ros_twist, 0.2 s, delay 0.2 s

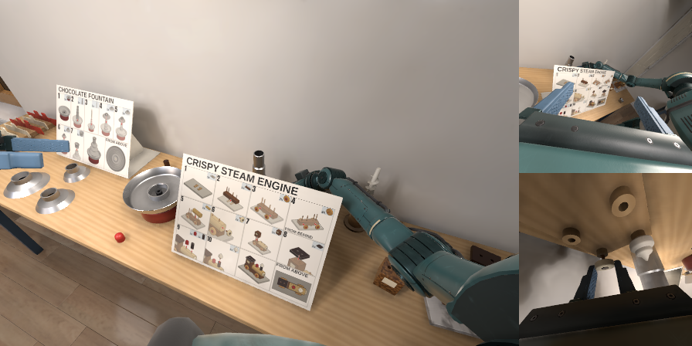R 654 -307 831, 66 26 -71, -36 93 1, 32. L 491 199 1212, 3 -96 -27, -91 -14 39, 110. Base. Head -17 41. Camera 110 -25 1432, 72 -22 -66, -29 -96 0

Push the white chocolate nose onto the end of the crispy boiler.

right_twist: {linear: {x: -0.014, y: -0.009, z: 0.243}, angular: {x: 0.02, y: 0.24, z: -0.33}}
right_gripper: {position: 0.027}
left_twist: {linear: {x: 0.000, y: 0.000, z: 0.000}, angular: {x: 0.00, y: 0.00, z: 0.00}}
left_gripper: {position: 0.110}
cmd_vel: {linear: {x: 0.000, y: 0.000}, angular: {z: 0.00}}
head: {pan: 0.00, tilt: 0.00}
